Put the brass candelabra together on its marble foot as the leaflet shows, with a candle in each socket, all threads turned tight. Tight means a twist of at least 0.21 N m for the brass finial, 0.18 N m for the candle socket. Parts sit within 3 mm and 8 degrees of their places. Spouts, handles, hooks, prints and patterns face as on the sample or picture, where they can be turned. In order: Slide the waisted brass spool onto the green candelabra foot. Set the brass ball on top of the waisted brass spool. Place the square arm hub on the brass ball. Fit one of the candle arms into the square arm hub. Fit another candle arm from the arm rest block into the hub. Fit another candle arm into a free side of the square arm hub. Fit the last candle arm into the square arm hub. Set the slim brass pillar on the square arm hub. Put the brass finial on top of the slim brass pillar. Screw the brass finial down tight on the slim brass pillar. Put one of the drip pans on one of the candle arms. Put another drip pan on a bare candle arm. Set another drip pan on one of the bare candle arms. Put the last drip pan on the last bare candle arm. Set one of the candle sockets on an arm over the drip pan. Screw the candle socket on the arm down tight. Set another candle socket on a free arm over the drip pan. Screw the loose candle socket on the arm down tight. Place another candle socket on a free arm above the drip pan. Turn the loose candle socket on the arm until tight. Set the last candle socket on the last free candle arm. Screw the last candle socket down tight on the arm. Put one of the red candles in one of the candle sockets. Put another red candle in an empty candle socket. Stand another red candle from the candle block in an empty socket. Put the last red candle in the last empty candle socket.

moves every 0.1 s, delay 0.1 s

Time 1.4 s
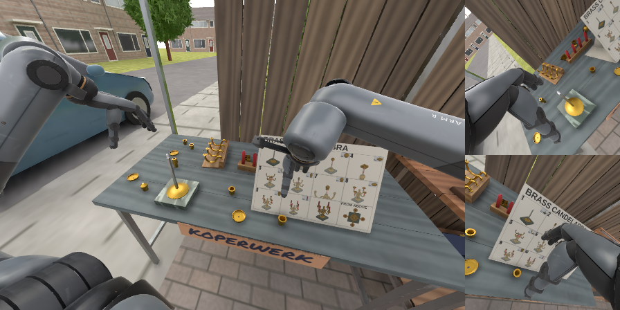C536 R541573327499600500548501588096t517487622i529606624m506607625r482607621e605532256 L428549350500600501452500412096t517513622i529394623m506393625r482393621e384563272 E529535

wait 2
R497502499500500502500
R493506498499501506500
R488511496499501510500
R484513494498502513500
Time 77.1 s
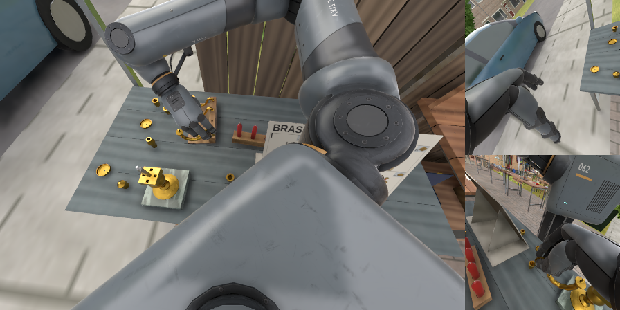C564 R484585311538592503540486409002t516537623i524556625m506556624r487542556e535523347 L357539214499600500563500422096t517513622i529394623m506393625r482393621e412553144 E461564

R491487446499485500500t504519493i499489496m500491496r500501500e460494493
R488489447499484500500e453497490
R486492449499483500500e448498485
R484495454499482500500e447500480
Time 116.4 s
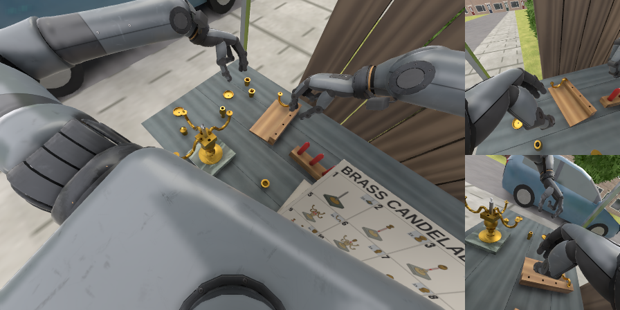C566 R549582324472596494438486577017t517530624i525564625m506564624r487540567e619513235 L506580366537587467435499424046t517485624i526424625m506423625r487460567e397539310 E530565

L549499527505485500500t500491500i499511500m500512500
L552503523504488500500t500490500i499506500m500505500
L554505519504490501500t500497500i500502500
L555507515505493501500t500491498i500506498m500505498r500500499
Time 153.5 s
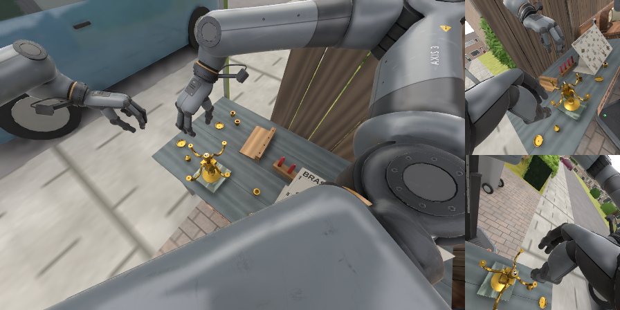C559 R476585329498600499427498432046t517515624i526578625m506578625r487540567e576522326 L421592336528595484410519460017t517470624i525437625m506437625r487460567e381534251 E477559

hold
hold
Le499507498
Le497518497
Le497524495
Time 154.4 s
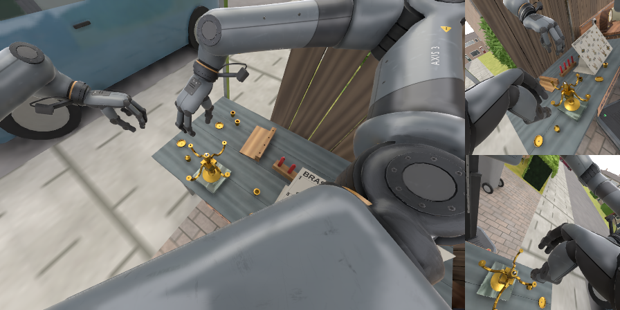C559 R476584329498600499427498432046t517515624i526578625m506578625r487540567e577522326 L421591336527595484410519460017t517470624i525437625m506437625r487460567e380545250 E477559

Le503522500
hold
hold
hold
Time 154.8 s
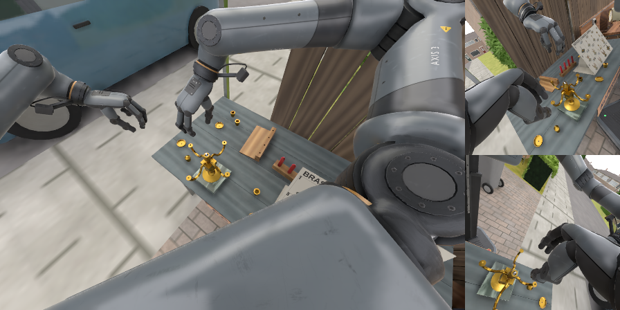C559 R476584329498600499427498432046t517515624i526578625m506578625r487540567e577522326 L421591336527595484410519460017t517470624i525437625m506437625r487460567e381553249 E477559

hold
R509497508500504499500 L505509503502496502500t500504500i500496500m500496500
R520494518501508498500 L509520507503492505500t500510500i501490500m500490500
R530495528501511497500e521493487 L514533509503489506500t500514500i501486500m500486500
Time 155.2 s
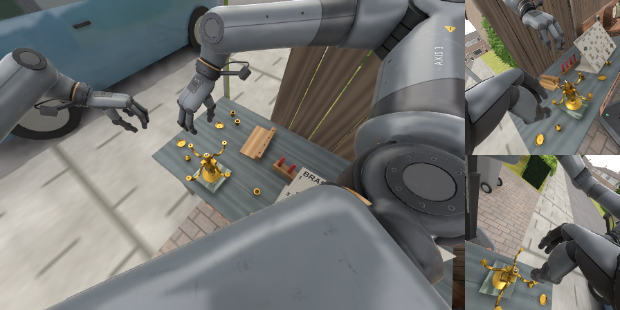C559 R478584331499600499424499435046t517515624i526578625m506578625r487540567e578522326 L423594337526596487412518457021t517472624i525435625m506434625r487460567e381554249 E477559

R537498534501511497500e521493486 L516541511503489506500
R540501537501511496500 L517546512502490506500
R541503537501511496500 L516547513502490506500
R540504537500510496500 L516548512503490505500
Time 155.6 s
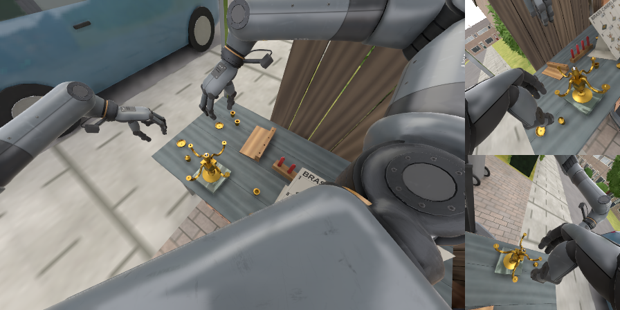C559 R494583345504600500415504448046t517515624i526578625m506578625r487540567e587520320 L428612342519598493418512444045t517484624i526422625m506422625r487460567e382559248 E477559

R539505537500510496500 L516549511503491505500
R539507537501510496500 L515549511502491506500
R539510536501511496500e507500494 L514549511501491506500
R538514535500511497500 L514548511502491506500
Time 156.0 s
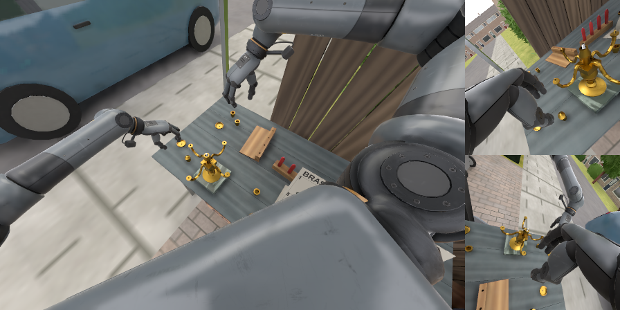C559 R511586361509600500408508462046t517515624i526578625m506578625r487540567e592522316 L435633347512599497425507434046t517484624i526422625m506422625r487460567e386567251 E477559

R535516533500510497500 L514549511502491506500
R526519524500509497500 L513549510501491506500
R516519515501507497500 L511546509501491505500
R507512507 L507538506501493504500
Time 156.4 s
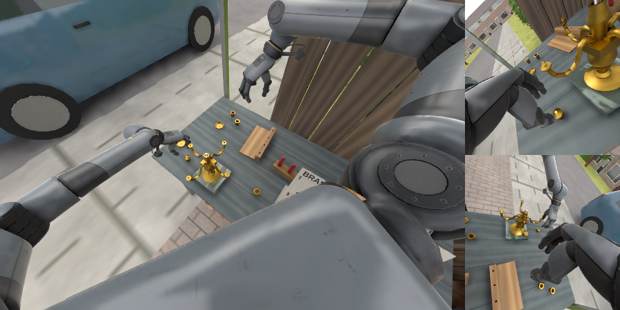C559 R524594373513599498404512476046t517515624i526578625m506578625r487540567e593523315 L440653352504600499434502425046t517484624i526422625m506422625r487460567e393576255 E477559

R501504501500501499500 L504528502501495503500
L502515501501497502500
L500505500
L499500500
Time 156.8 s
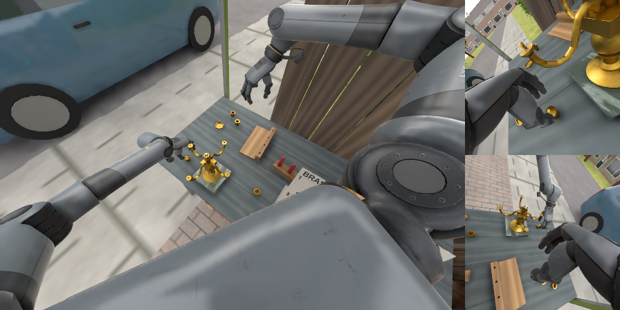C559 R526596374514599497403513478046t517515624i526578625m506578625r487540567e593524316 L442663353500600500439500421046t517484624i526422625m506422625r487460567e399582257 E477559

hold
R500499500 L499501500
L496506500e501498502
L494512499500499500500
L495517499
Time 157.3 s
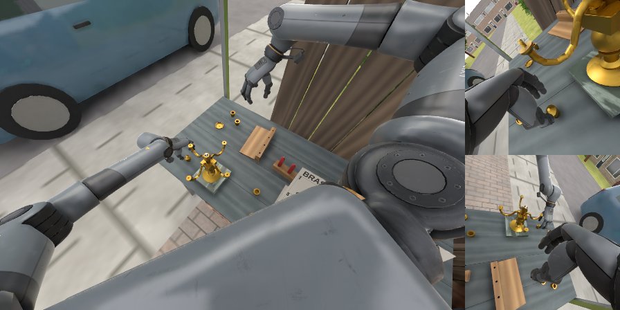C559 R526596374514599498403513477046t517515624i526578625m506578625r487540567e593524316 L441664353500600500439500421046t517484624i526422625m506422625r487460567e399582257 E477559

L497520499
L499518501
L499514501
L500508500
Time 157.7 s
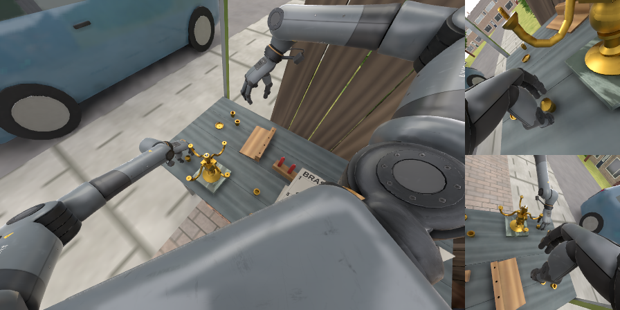C559 R526596374514599498403513477046t517515624i526578625m506578625r487540567e593524316 L439672353500600500440500420046t517484624i526422625m506422625r487460567e402585258 E477559

hold
hold
hold
Lt500493500i500505500m500505500
hold
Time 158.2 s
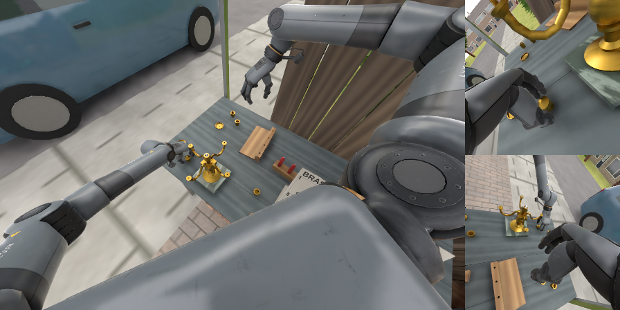C559 R526596374514599498403513477046t517515624i526578625m506578625r487540567e593524316 L439674353500600500440500420046t517484624i526422625m506422625r487460567e404585258 E477559

Lt500493500i500505500m500505500
Lt500495500i500505500m500505500
Lt500495500i500505500m500505500
Lt500495500i500505500m500505500
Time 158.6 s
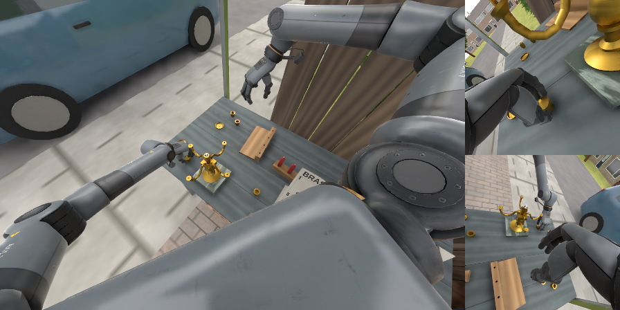C559 R526596374514599498403513477046t517515624i526578625m506578625r487540567e593524316 L439674353500600500440500420032t517477624i526428625m506428625r487460567e404585258 E477559

Lt500495500i500505500m500505500
Lt500500499i500499500m500505500
Lt500497499i500501499m500501499
Lt501492498i500503499m500502499r500500498
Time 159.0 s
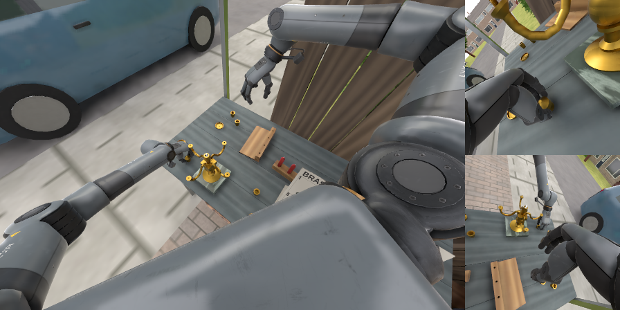C559 R526596374514599498403513477046t517515624i526578625m506578625r487540567e593524316 L439674353500600500440500420026t517475624i526431625m506433625r487460567e404585258 E477559

Lt501490498i500504499r500500497
Lm500503499
Lr500500497
Lt500493499r500500497
Lr500500497
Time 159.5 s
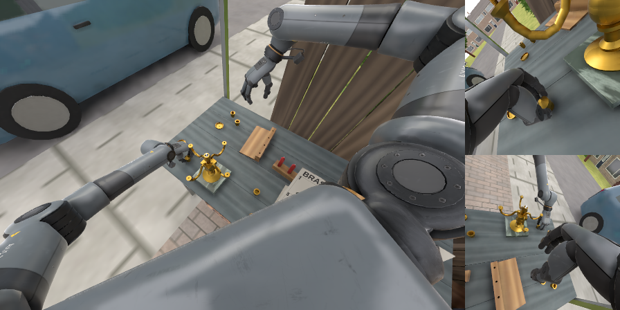C559 R526596374514599498403513477046t517515624i526578625m506578625r487540567e593524316 L439674353500600500440500420024t517472623i525431624m506433625r487460564e404585258 E477559

hold
Lr500500497
L500493500500499500500
L500481501500497500500
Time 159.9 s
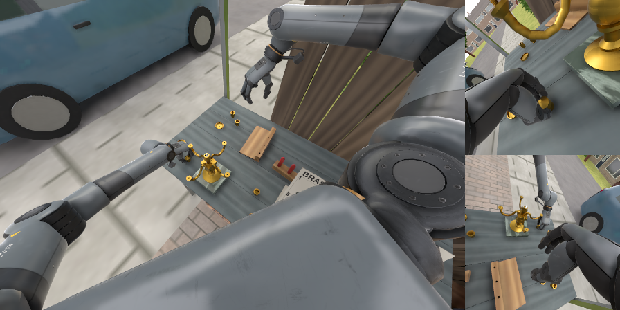C559 R526596374514599498403513477046t517515624i526578625m506578625r487540567e593524316 L439674353500600500440500420024t517473624i525432624m506433625r487460560e404585258 E477559

L499467504500493500500r500499498
L500454507500489500500
L502447507500485500500t501491497i500505499m500504498
L504444508500483500500t501490497m500505498r500499499
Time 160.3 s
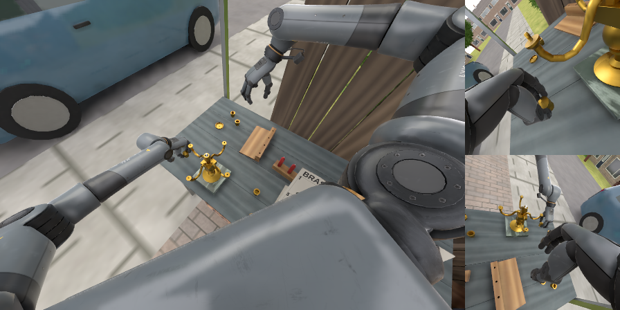C559 R526596374514599498403513477046t517515624i526578625m506578625r487540567e593524316 L439661354500600500448500415024t516473624i525432624m506433625r487459558e399583255 E477559

L508445506500483500500i500506499
L513445505500483500500r500499499e496492503
L518448501500484500500
L523449497500485500500
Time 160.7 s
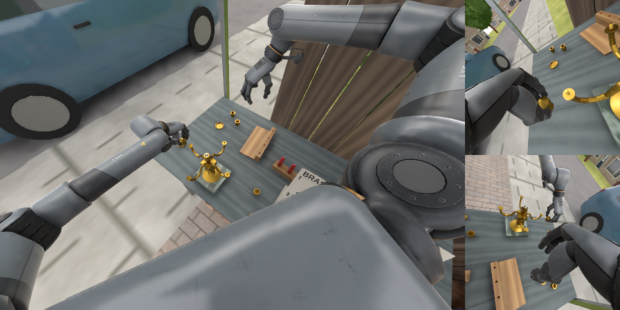C559 R526596374514599498403513477046t517515624i526578625m506578625r487540567e593524316 L442638357500600500471500404024t517472623i525432624m506433624r486458557e395580254 E477559

L529454490499488500500
L535461483499492500500
L538471473
L538481465500502500500
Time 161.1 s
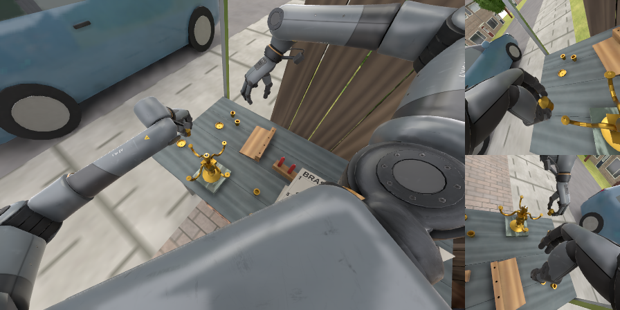C559 R526596374514599498403513477046t517515624i526578625m506578625r487540567e593524316 L454618353500600500489500401024t517472623i525432624m506433624r486457556e397579257 E477559

L535491459500507500500e498503494
L530499456499511500500e495503490
L523503461499511500500e494504488
L516505471499510500500
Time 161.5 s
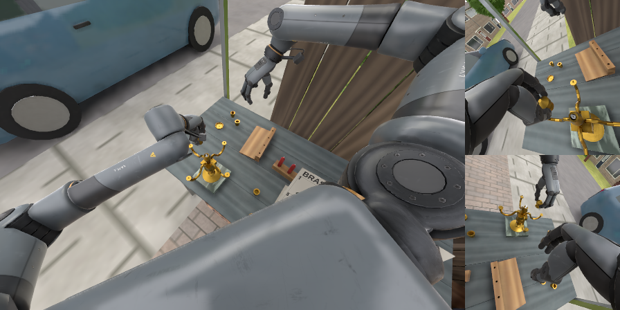C559 R526596374514599498403513477046t517515624i526578625m506578625r487540567e593524316 L469613337500600500481500402024t517472623i525432624m506433624r486457556e396581255 E477559

L508504482500507500500
L503501493
hold
L500500500499500499500
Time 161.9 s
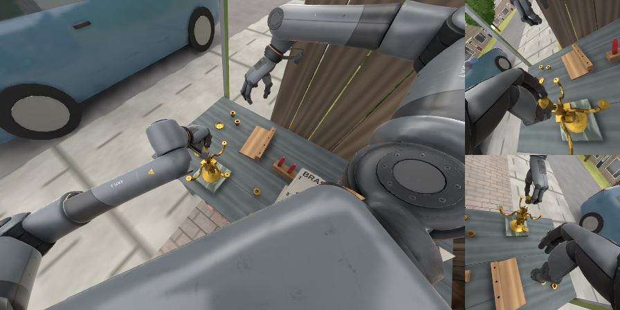C559 R526596374514599498403513477046t517515624i526578625m506578625r487540567e593524316 L473614328499600501471500404024t517472623i525432624m506433624r486457556e395582251 E477559

L500500500
hold
L500503501500500499500
L500509502501500497500
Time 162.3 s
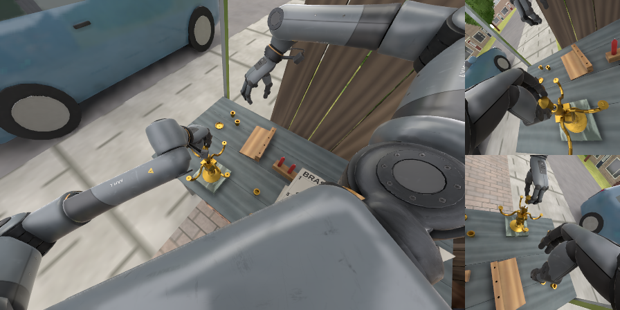C559 R526596374514599498403513477046t517515624i526578625m506578625r487540567e593524316 L474614328500600500471500404024t517472623i525432624m506433624r486457556e395582251 E477559

L500511502501500496500
L500506502501500498500
hold
hold
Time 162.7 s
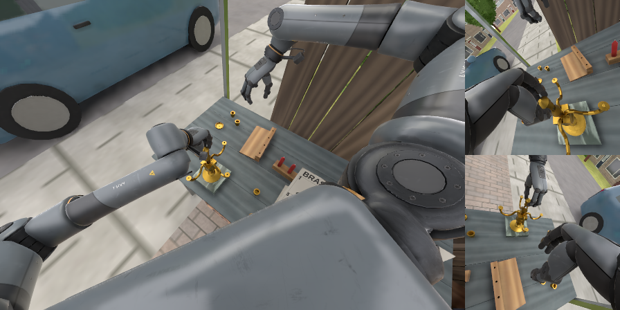C559 R526596374514599498403513477046t517515624i526578625m506578625r487540567e593524316 L474618329504600501471502404024t517472623i525432624m506433624r486457556e395583249 E477559

hold
L500502500
L499504500
L499506500
L500505500
